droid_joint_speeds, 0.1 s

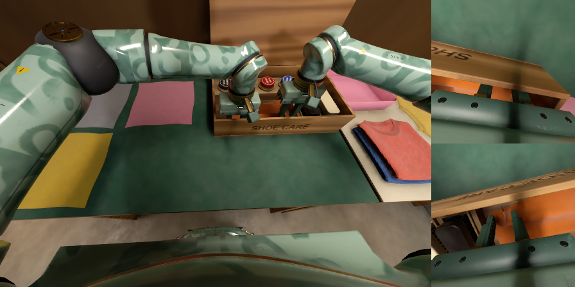R joints 96 52 -84 103 -132 110 15, 533 -267 812, -2 -1 -100, 0 100 -1, 29. L joints 109 -5 -104 75 -110 92 52, 507 -83 800, -1 0 -100, 0 100 0, 30. Torso joints 184. Base. Head -3 60. Camera 205 -3 1198, 50 -2 -87, -5 -100 0

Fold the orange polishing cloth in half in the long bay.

[-0.03, -0.01, 0.00, 0.00, -0.01, -0.03, 0.03, 0.73, -0.01, 0.00, 0.00, 0.00, -0.01, -0.01, 0.01, 0.73, 0.000, 0.000, 0.000, 0.00, 0.00, 0.00]
